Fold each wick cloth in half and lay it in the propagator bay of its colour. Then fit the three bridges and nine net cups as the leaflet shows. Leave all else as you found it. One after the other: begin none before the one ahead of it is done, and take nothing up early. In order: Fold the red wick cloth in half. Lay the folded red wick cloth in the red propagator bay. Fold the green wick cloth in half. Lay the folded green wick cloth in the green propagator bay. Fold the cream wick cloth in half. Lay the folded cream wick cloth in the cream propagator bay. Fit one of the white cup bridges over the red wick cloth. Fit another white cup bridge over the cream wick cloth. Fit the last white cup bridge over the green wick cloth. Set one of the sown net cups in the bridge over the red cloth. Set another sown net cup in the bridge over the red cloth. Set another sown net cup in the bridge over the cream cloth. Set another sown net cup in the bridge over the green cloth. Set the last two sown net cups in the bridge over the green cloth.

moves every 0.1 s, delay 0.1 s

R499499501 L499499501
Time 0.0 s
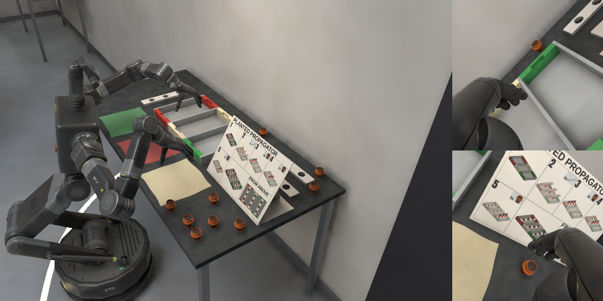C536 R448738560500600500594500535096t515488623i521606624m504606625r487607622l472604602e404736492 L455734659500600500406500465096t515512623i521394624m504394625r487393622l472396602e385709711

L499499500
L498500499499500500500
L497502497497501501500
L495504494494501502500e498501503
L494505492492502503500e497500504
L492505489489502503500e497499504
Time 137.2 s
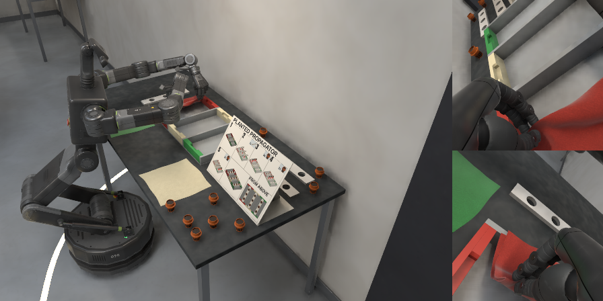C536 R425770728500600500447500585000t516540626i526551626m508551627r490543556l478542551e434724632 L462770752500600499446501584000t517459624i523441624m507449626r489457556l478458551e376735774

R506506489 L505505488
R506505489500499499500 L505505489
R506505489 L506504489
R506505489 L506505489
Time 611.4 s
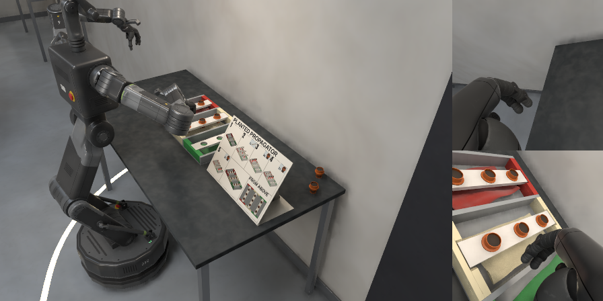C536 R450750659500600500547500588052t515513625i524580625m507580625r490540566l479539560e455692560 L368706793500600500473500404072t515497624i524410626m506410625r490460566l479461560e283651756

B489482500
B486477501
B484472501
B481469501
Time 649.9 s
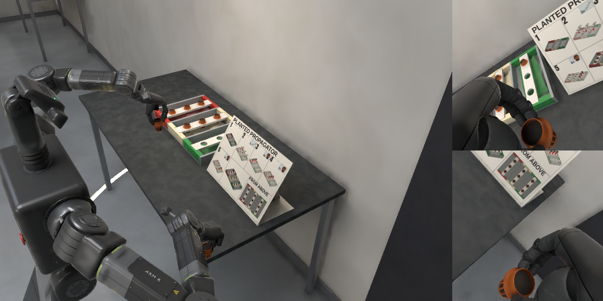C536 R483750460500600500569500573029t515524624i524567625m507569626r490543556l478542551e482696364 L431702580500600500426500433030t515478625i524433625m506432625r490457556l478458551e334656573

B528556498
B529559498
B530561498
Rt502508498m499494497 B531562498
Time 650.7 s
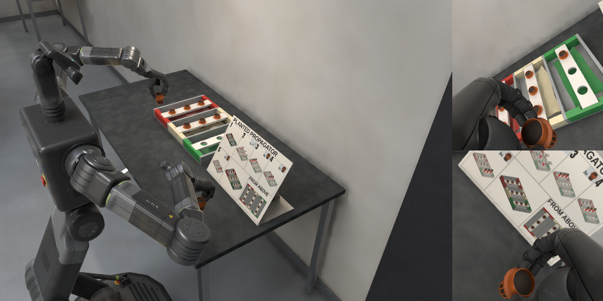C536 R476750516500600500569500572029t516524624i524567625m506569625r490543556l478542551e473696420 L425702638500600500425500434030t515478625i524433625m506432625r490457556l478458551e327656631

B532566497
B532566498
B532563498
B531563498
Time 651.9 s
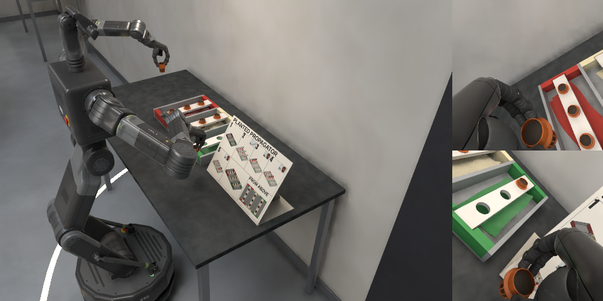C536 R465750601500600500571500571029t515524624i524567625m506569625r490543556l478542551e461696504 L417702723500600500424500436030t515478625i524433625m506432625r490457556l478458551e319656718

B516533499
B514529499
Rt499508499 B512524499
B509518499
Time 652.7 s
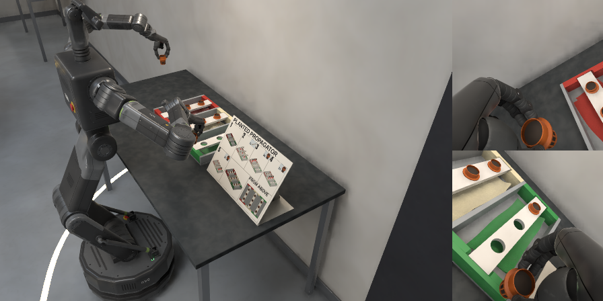C536 R463750623500600500571500570029t514524624i524567625m506569625r490543556l478542551e458696527 L415702746500600500423500436030t515478625i524433625m506432625r490457556l478458551e317656741

Lt499492498
hold
hold
R503501506500502500500
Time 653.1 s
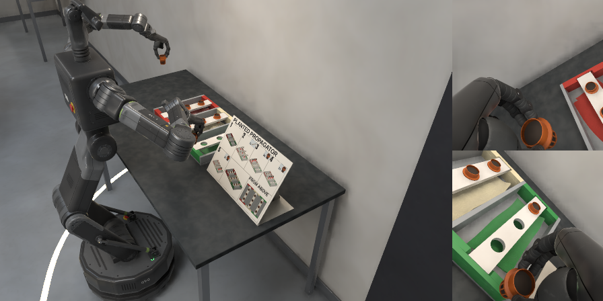C536 R462750623500600500571500570029t514524624i524567625m506569625r490543556l478542551e458696527 L415702745500600500423500436029t514477624i524433625m506432626r490457556l478458551e317656741

R506503512500503500500
R510506520500505500500
R513508525500506500500
R515509530500508500500t502508498 Lt502492499
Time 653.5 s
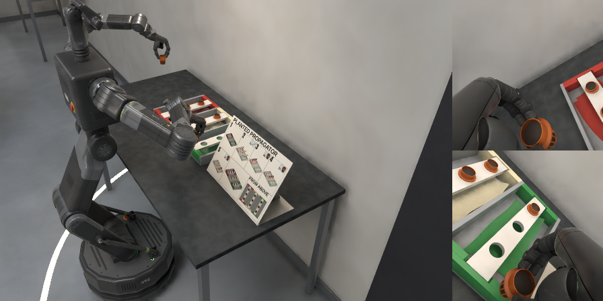C536 R465752627500600500574500568029t514524624i524567625m506569625r490543556l478542551e460699532 L415702746500600500423500436029t514477624i524433625m506432626r490457556l478458551e317656741

R517509532500509499500
R519508531500509499500
R521508530500509500500
R524506527500509500500e505506533
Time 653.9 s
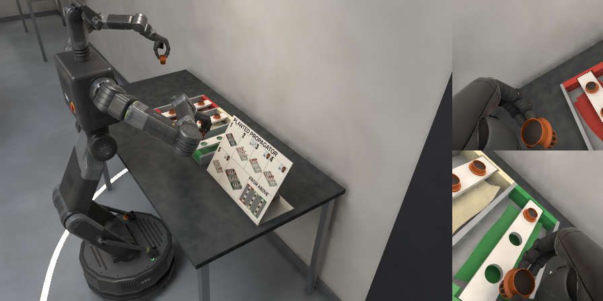C536 R471756639500600500581500559029t515524624i524567625m506569625r490543556l478542551e463705546 L415702746500600500423500436029t515477624i524433625m506432626r490457556l478458551e317656741

R527505525500509499500e505503531
R529503524501509499500e504502530
R528504523501509500500e502503529
R526506520501507500500
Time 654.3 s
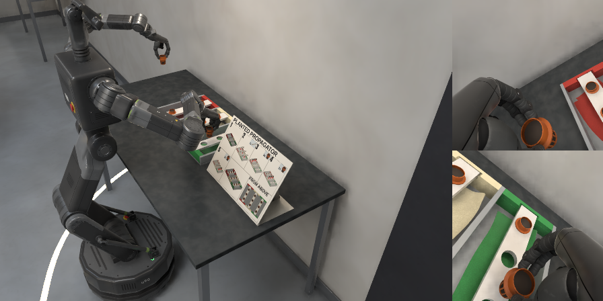C536 R482758650500600499588501548029t515524624i524567625m506569625r490543556l478542551e465707559 L415702746500600500423500436029t515477624i524433625m506432626r490457556l478458551e317656741

R523510516500505499500
R517513511500503499500
R511512507
R505508502
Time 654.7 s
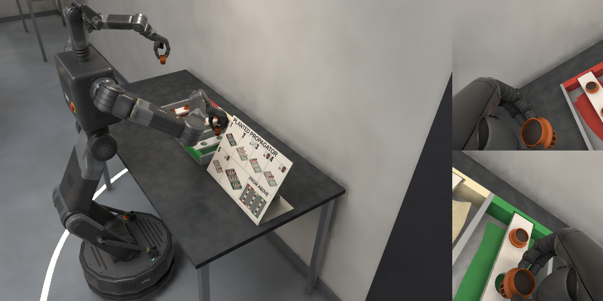C536 R491762658500600499591501541029t515524624i524567625m506569625r490543556l478542551e464709568 L415702746500600500423500436029t515477624i524433625m506432626r490457556l478458551e317656741

hold
hold
R499499499
Rt500508499i499496499m501495499
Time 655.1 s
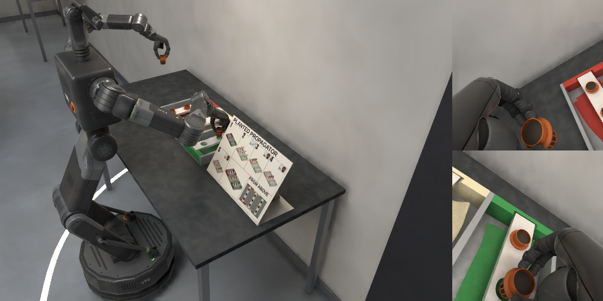C536 R493764658500600500591500541029t515524624i524567625m506569625r490543556l478542551e464710569 L415702746500600500423500436029t515477624i524433625m506432626r490457556l478458551e317656741

R500501499
R500503498
R500504498
R501505499
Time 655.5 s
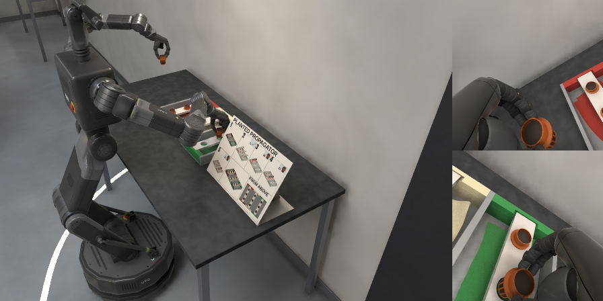C536 R493765658500600500591500541028t514524624i523567625m507567625r490543556l478542551e464710569 L415702746500600500423500436029t515477624i524433625m506432626r490457556l478458551e317656741

R501505499 Lt499492498
R500505499501500500500
R500505499
R500505499
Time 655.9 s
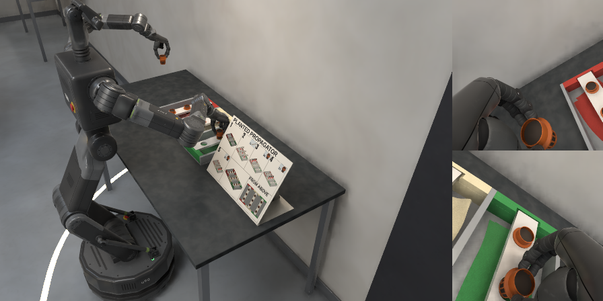C536 R493768659500600500591500541028t514524624i523567625m507567625r490543556l478542551e463711569 L415702746500600500423500436029t514477624i524433625m506432626r490457556l478458551e317656741

R499505499
R499505499
R499506499
R500506499t501509498i500495499 Lt501492499
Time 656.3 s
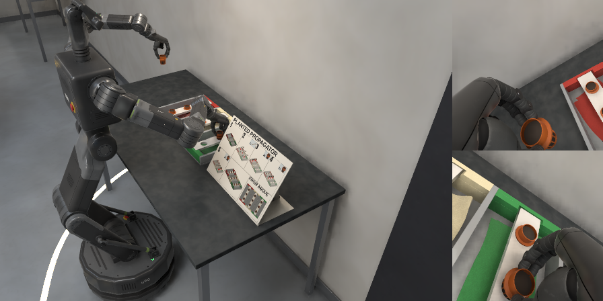C536 R493770659500600500591500541028t514524624i523567625m507567625r490543556l478542551e463712569 L415702746500600500423500436029t514477624i524433625m506432626r490457556l478458551e317656741

R500505498
R500505498
R500505499
R500505499
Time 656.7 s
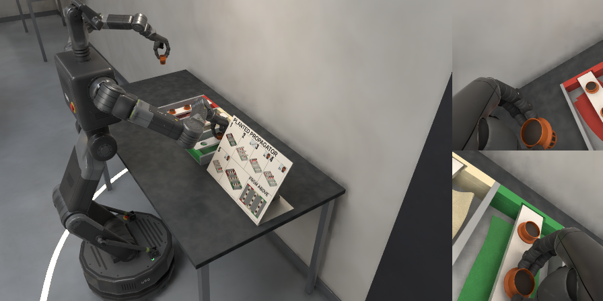C536 R493773658500600500591500541028t514524624i524567625m507567625r490543556l478542551e462713569 L415702746500600500423500436029t515477624i524433625m506432626r490457556l478458551e317656741

R499505499
R499504498
hold
hold
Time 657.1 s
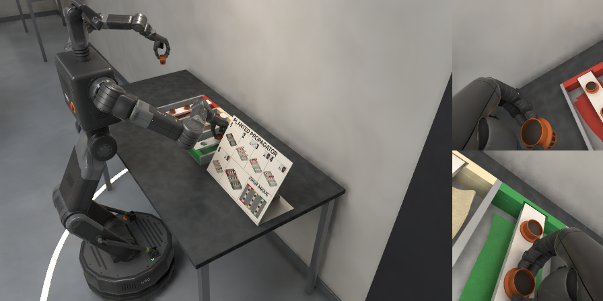C536 R493774659500600501591500541028t514524624i524567625m507567624r490543556l478542551e461714569 L415702746500600500423500436029t515477624i524433625m506432626r490457556l478458551e317656741

Rt501506499i499497499m499498500
Rt500502500i500499500m500499500
Rt500499500i500501500m500501500
Rt500499500i500502500m501502500
Rt500498500i500502500m500503500
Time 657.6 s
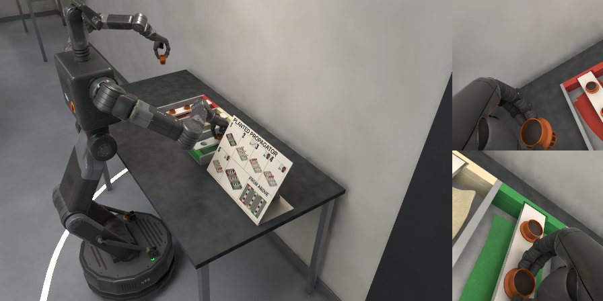C536 R493775659500600501591500541029t514523624i524568625m507567624r490543556l478542551e461714569 L415702746500600500423500436029t515477624i524433625m506432626r490457556l478458551e317656741

Rt500498500i500503500m500504501
Rt500493500i500507500m500508501r500499502l500499501 Lt502492498
Rt501491500i500510500m500514501l500498503
Rt501493500m499516501r500498506l501498506
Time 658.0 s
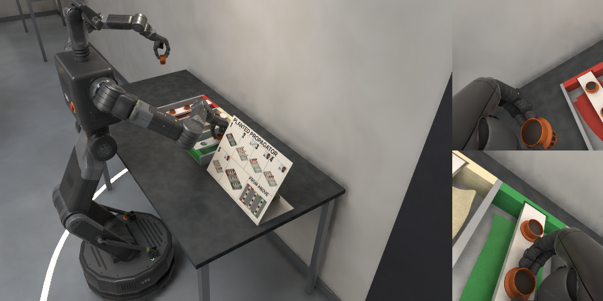C536 R493775659500600501591500541038t514519624i524573625m507571624r490542557l478542551e461714569 L415702746500600500423500436029t515477624i524433625m506432626r490457556l478458551e317656741

Ri500505500m499512501r500499504l500499504 L500498498
Rm499502501
Rt500498500m500497500r500500502l500500502
Rm500496500
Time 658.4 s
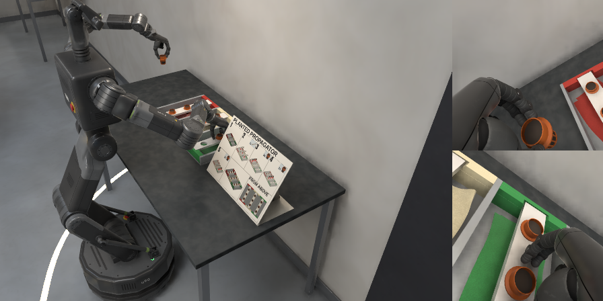C536 R493775658500600500591500541053t515514624i524580625m506584625r490541562l478540556e461714569 L415702746500600500423500436029t516477624i524433625m506432626r490457556l478458551e317656741

R500500499m500496500r500500502 Lt500493499
Rr500500502l500500502
Rt500501500m500499500r500500502
Rr500500502
Rl501499501
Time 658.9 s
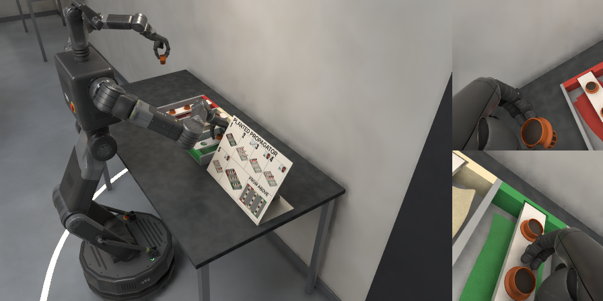C536 R493775659500600500591500541052t515513624i524580625m506580625r490541565l478540559e461714569 L415702746500600500423500436030t516477624i524433625m506432626r490457556l478458551e317656741

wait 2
R499495499t501501500 L501500496
R499488499e504493499 L503503493500502500500
R500478499m500501500e507488498 L505506489500503500500
R500470498 L507509486500504500500
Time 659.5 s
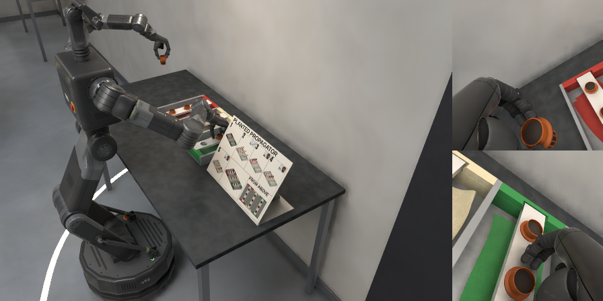C536 R493773659500600500591500541051t515514624i524580625m506580625r490541566l479539560e462714569 L415702745500600500423500436030t516477624i524433625m506432626r490457556l478458551e317656741

R496468495 L510512481500504500500
R491470490500501500500 L513514477500505500500
R484479483499502500500 L515517472500506500500
R478487478500504500500t499500500 L516518470500507500500
